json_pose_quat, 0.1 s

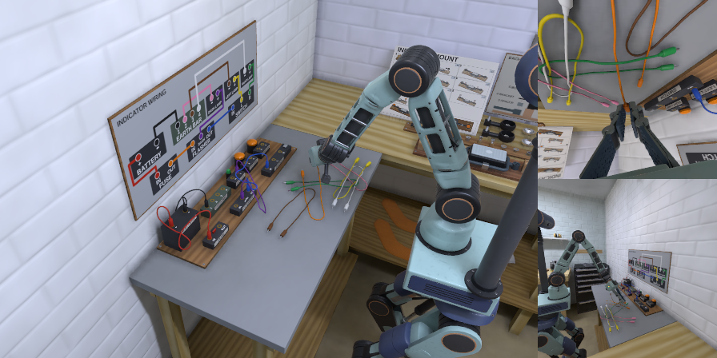R 480 -235 89, 37 -63 -68, 81 58 -10, 11. Base. Camera 147 967 1009, 31 -71 -63, -92 -40 0
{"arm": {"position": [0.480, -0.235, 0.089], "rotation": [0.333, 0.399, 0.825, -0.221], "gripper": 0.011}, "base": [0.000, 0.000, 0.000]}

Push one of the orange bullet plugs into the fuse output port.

{"arm": {"position": [0.476, -0.219, 0.140], "rotation": [0.326, 0.359, 0.832, -0.269], "gripper": 0.000}}
